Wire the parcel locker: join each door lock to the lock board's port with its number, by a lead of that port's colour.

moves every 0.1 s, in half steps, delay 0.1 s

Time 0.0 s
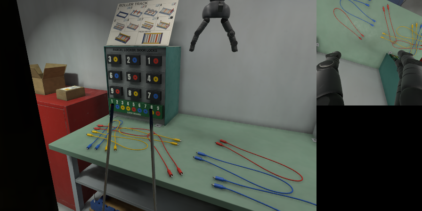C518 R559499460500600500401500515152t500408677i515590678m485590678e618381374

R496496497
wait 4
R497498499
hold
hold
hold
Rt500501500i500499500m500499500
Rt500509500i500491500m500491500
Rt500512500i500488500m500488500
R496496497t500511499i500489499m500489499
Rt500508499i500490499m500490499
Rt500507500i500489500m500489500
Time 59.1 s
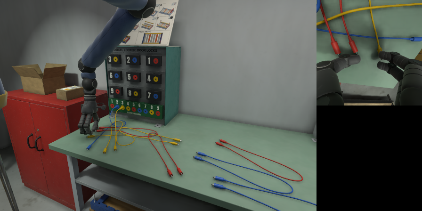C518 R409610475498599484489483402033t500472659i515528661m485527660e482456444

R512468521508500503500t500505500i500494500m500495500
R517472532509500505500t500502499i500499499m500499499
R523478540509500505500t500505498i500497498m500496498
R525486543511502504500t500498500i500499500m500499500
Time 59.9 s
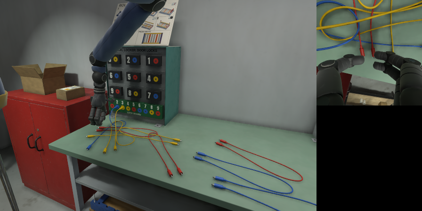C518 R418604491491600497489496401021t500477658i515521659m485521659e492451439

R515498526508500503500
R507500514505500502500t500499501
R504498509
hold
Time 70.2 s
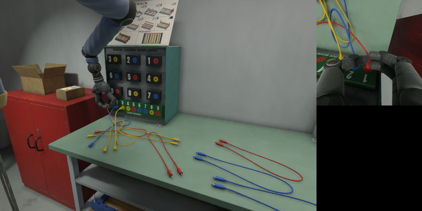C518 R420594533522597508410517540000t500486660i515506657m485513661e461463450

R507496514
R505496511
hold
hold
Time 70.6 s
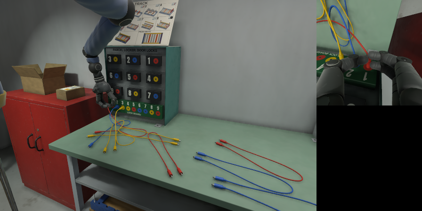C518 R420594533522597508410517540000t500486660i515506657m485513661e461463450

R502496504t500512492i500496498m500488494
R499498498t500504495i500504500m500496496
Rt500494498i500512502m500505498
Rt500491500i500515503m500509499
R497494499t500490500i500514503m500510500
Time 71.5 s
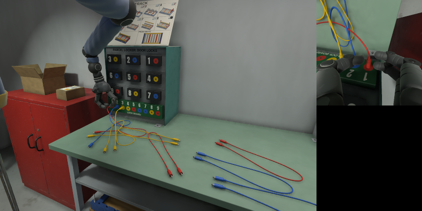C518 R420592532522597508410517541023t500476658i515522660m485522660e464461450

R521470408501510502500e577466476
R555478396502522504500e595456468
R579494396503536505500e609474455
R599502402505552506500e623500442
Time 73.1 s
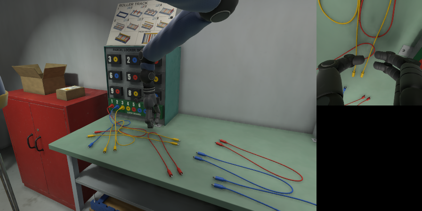C518 R500601470510599496532501595022t500477658i515522660m485522660e543466391

R567524473502520499500e525516455
R539518484500508500500e514512473
R520512491e507510486
R505504497e499508498
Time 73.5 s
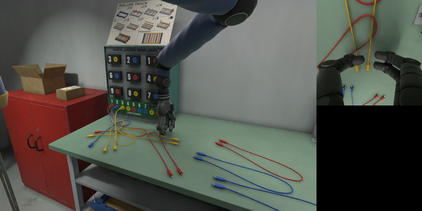C518 R512606465509600495544500590022t500477658i515522660m485522660e547469385

Re497502504
R497496499
hold
hold
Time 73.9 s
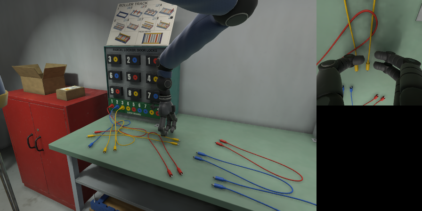C518 R513607465509599495544500590022t500477658i515522660m485522660e547468385

hold
hold
R496496502
hold
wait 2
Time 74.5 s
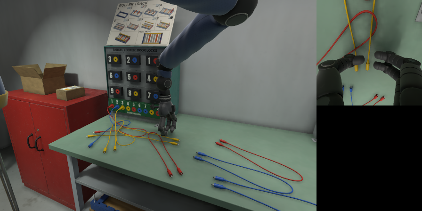C518 R513607465509599495544500590022t500477658i515522660m485522660e546468385

R503502496
R510506493
R517514490
R521520488502502499500t500504500i500496500m500496500
R521522488t500505500i500495500m500495500
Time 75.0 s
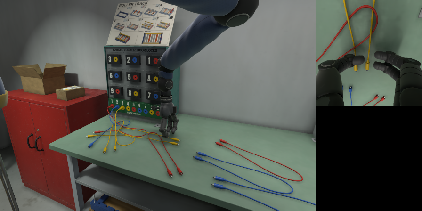C518 R516609464509599495544500590022t500477658i515522660m485522660e547470383

R518522487i500495500
R512516492t500503500i500495500m500495500
R506510495500500500500t500503500i500495500m500495500
Ri500495500m500495500
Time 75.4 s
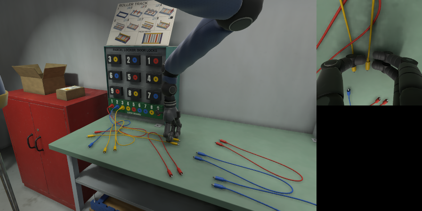C518 R520614462509599496545500589011t500482658i515515660m485516660e548472381

Rt500503500i500496501m500495500
Rt500504500i500496501m500495500
Rt500499500i500496501m500501500
R496498497i500496501m500501500
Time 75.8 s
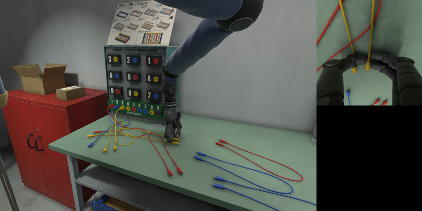C518 R520614462509599496545500589004t500485659i515510660m485512661e548472381

Ri500496501
Ri500495501
Rt500501500i500499500
Rt500505499i500499499m500497499
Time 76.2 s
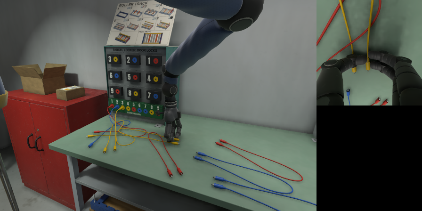C518 R520614462509599496545500589004t500483659i515505660m485513660e548472381

hold
R497498499t500504498i500499499
Rt500504498i500498499m500496498
hold
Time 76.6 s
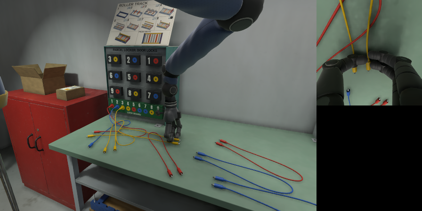C518 R520614462509599495545500589002t500485659i515506659m485512660e548472381

Rt500505498i500497499m500495498
R506494495t500505497
R516490488t500506497i500496498m500495498
R534478479m500494498e517482474
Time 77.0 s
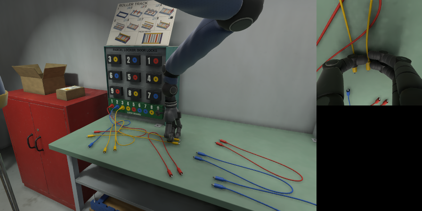C518 R521613461509599495545500589001t500485659i515506660m485512660e549471380

R547464473
R524440484
R481420502
R433422527500492500500t500508496i500495498m500494497e490468529
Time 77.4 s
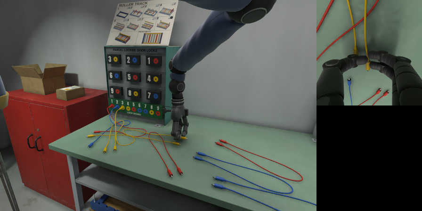C518 R527604458509600496545499589001t500485659i515505660m485511660e553465374

R404438541501482502500t500509495i500494497m500493496e478478551
R387452551503466505500e471482560
R385464552505452506500t500507496i500496498m500494498e472490553
R386472554508440507500t500508495i500495497m500493497e474490548
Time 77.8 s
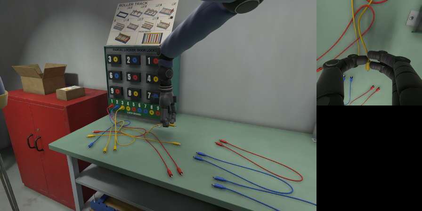C518 R508593467507600499528499596000t500486659i515504659m485511660e548460385

R386478554511434508500t500510495i500494497m500492497e473496546
R384484555512430507500t500511494i500493496m500491496e472500544
R385486557515428504500t500512493i500492496m500490495e470500545
R383492560517426503500t500513492i500492495m500489495e463500553
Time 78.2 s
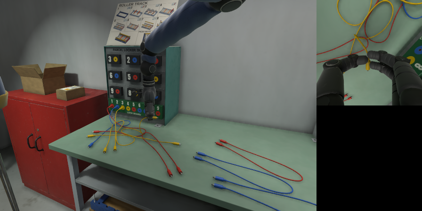C518 R484589479501600509480492598000t500486659i515504660m485511660e541458395

R385498561516428501500i500491495e460506555
R390502566518432500500m500488495e459506553
R393510569519436498500e455508555
R403514571518444496500t500514491m500488494e448514558
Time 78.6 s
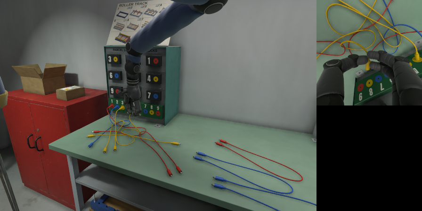C518 R460589493494598519435482574000t500486660i515503660m485511660e531458408

R415520573516456497500e448522554
R443522571511470499500e454522544
R473522564506484499500
R494514547
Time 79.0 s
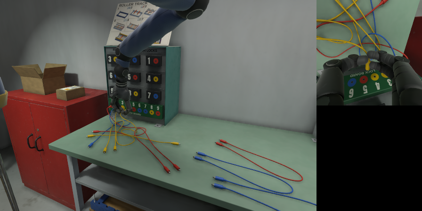C518 R444594508489596525416478550000t500486660i515503660m485511660e520462418

R502506528
R506500513t500513492m500489495
Rt500510494i500494496m500492496
Rt500507496i500496498m500493498
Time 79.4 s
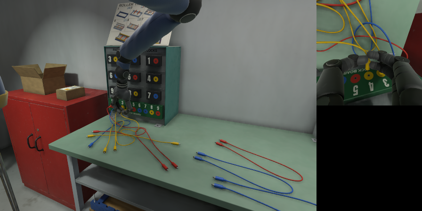C518 R445596513489596525416478549000t500486660i515503660m485511660e519463420

hold
Ri500496497m500493497
Rt500508495
hold
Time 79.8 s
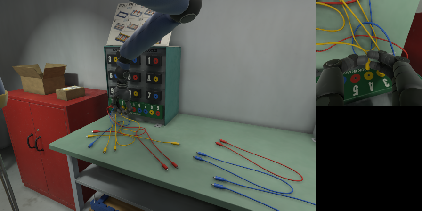C518 R445596513489596526416477549000t500486660i515504661m485511661e519463420

hold
R498496501502498499500
R500496504501494497500
R503496507501492497500
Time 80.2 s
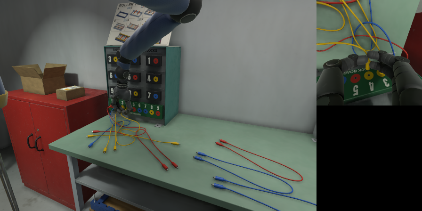C518 R445596514489596526415477548000t500486660i515504660m485511661e519463420

R502496510501488497500
R502498510501488497500
R502498510501492497500
R502498510501496497500
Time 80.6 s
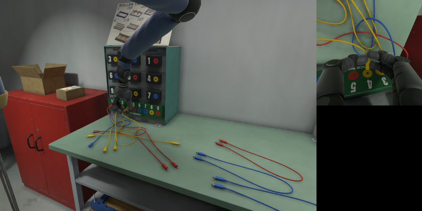C518 R446596516489596526411479541000t500486660i515504661m485511661e518462421

R503496512
R503494512
R505492511
R506492513
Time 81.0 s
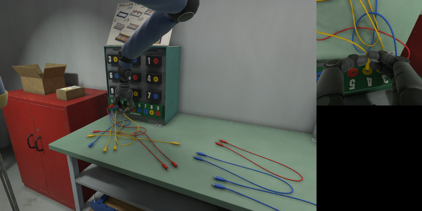C518 R447595518489596526411479540000t500486660i515504661m485511661e517462421

R507492519t500509495i500495497e489496510
R507494519t500510494i500494496m500491496
R505494515t500511493i500493496m500490495
R504494514t500513492i500492495
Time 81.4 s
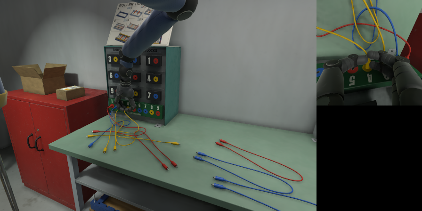C518 R448595520489596525411479540000t500486660i515504660m485511661e516461422

Rt500514491i500491494m500489494
Rt500515491i500490494m500488494
hold
Ri500491494m500488493
R502494508t500511492i500495495m500491494
R499496503t500502496i500506498m500500497
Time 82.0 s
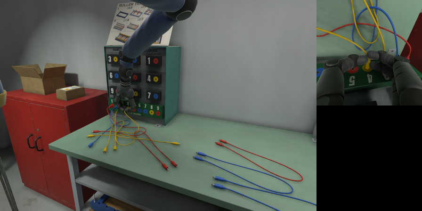C518 R448595520489596526411480540000t500486660i515503660m485511661e516461422

R498496501t500494498i500516500m500509499
Rt500491500i500517501m500510500
R497494499t500491500i500515501m500511501
Ri500507500m500505500
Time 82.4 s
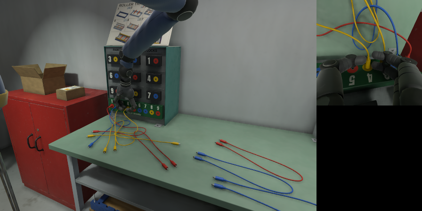C518 R448595521489596526411479540019t500478659i515520660m485520660e516461422

R494488487t500499500i500502500
R492478475
R496470444498502501500
R502468411496508502500e548482457
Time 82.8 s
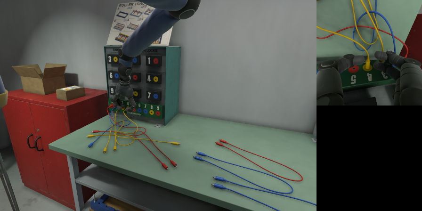C518 R448591515489596526411479540022t500477659i515522660m485522660e520459419

R517474388493524503500e559488443
R532486376489540505500e562498435
R546498374484558508500e563512428
R557506378480570509500e559514428
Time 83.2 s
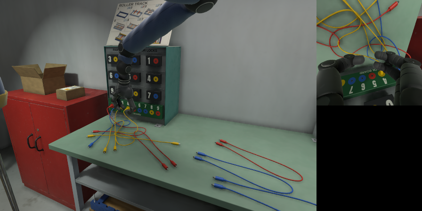C518 R454588490492597522426479564022t500477659i515522660m485522660e533457406

R565512381478580510500e555522425
R569514385478584506500e552520427
R576516389479584503500e547520427
R577518392481584502500e544514426
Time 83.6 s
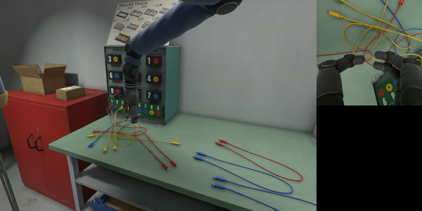C518 R469591466497599512475487596022t500477659i515522660m485522660e545461390

R582520392482584500500
R583522394483584497500
R583524396484584494500e535520424
R583526401486580493500e531514425
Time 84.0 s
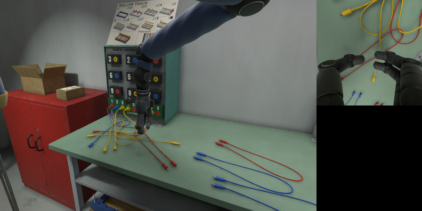C518 R487596444501600502536498593022t500477659i515522660m485522660e553464373

R581528406489574492500e527510427
R578530412491564491500e523522427
R560526430492546493500e519546424
R541520452496526495500e511568426
